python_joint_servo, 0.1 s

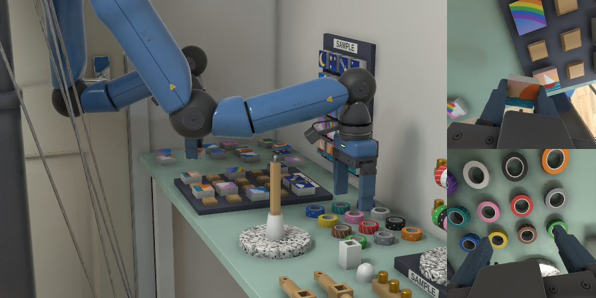R joints 17 23 82 0 -105 -17, 549 -362 77, 0 0 -100, 0 -100 0, 94. L joints -27 -7 121 -1 -114 -5, 349 84 78, 1 1 -100, -52 -85 -1, 41. Torso joints 709. Base. Camera -149 -1628 568, 31 91 -26, 95 -32 -1
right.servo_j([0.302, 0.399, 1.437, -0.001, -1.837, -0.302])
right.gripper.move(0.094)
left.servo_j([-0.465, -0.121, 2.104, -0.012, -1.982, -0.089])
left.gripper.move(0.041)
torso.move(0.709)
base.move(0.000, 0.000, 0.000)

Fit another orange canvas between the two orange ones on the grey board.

left.servo_j([-0.637, -0.076, 2.049, -0.004, -1.971, 0.383])
left.gripper.move(0.031)
